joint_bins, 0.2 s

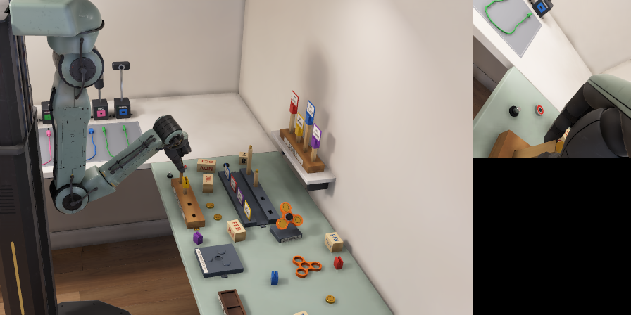R joints -16 -13 138 36 -94 -68, 368 214 875, 31 10 -94, -2 100 9, 3, tips 20 40 148, 22 71 150, 8 54 76, -13 52 67. Torso joints 612. Base. Camera 259 -1563 1945, 14 85 -50, 99 -13 6

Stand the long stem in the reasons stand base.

128 128 128 128 128 128 11 127 126 128 128 130 128 128 128 128 128 128 128 128 128 128 128
